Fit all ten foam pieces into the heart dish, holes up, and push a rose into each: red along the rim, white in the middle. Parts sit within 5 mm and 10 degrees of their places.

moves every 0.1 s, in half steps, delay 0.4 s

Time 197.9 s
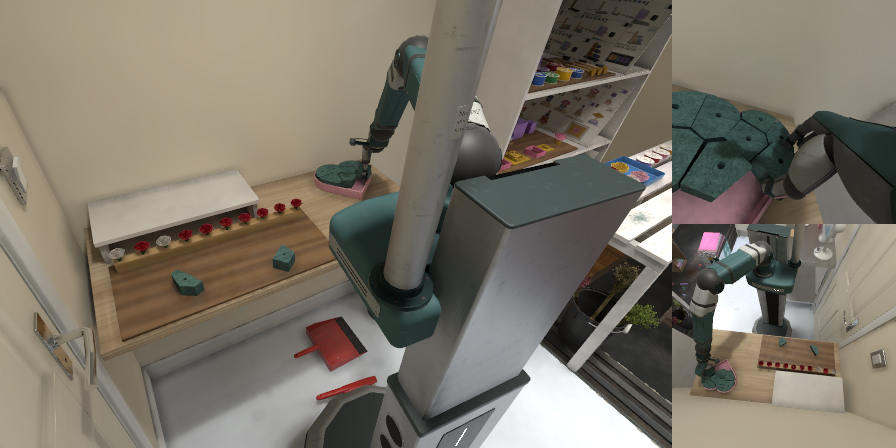C538 R536667553490599500506501600031t515514625i515577625m507543570e548549466

Rt500499500i500501500
Rt500496500i500503500
Rt500494500i500505500
Rt500484499i500517500m500500502
Rt500483500i500521500m500500503
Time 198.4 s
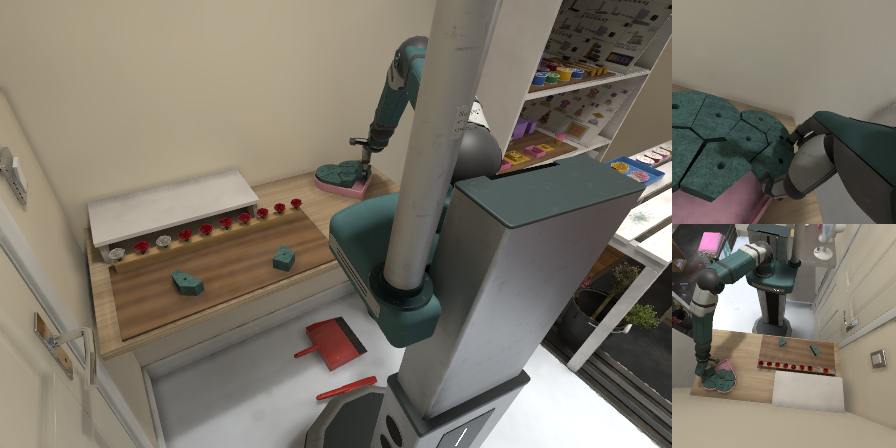C538 R536667553490600499506502600031t515514625i515578625m507543570e548549466

Rt500485500
hold
Rm500500501
hold
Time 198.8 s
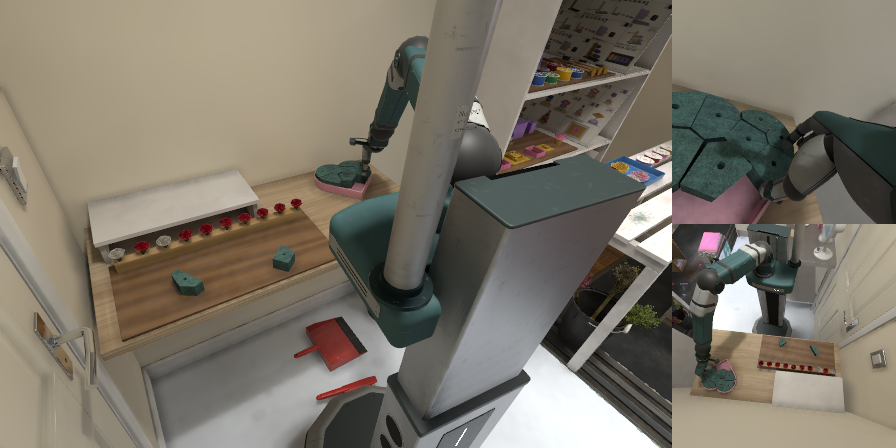C538 R536667553490600499506502600042t515507625i515585625m507543571e548549466

R500498500
R500494500
R500478500
R500460500
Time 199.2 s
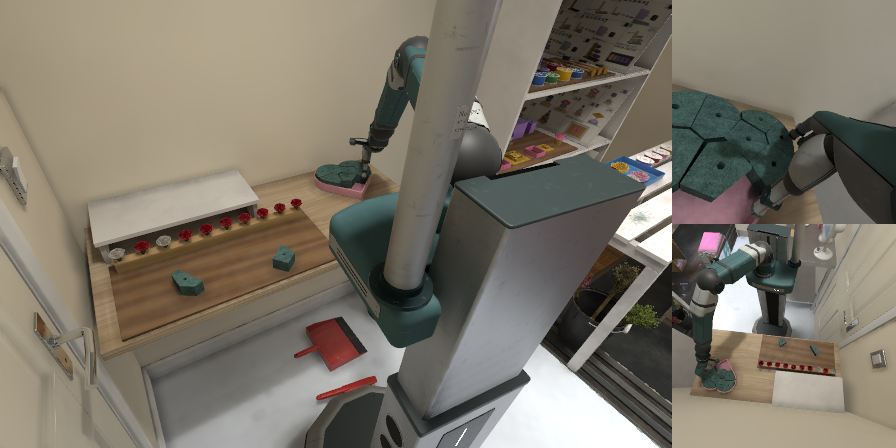C538 R536667553490600499506502600065t515492624i515601625m506543573e548549466

R500452500
R500456500
R500472500
R500488500
